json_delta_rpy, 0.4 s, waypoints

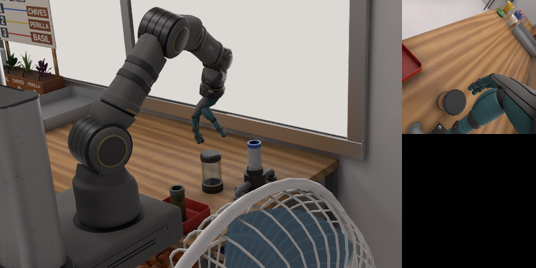R 496 98 934, 1 -38 -93, -2 93 -38, 77, tips 12 -6 105, 17 84 106, 3 84 106. Base. Camera -651 -940 1528, 68 64 -35, 66 -75 -7

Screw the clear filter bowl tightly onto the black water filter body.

{"arm": {"position": {"x": -2.0, "y": 1.2, "z": -8.1}, "rotation": {"roll": -0.4, "pitch": -0.1, "yaw": 0.5}, "grip": 0.95, "thumb": {"thumb_x": 0.0, "thumb_y": 0.9, "thumb_z": 0.1}, "index": {"index_x": -0.1, "index_y": -0.9, "index_z": -0.1}, "middle": {"middle_x": 0.0, "middle_y": -0.9, "middle_z": 0.0}}, "base": {"forward": 0.2, "left": 0.0, "turn_left": 0.0}}
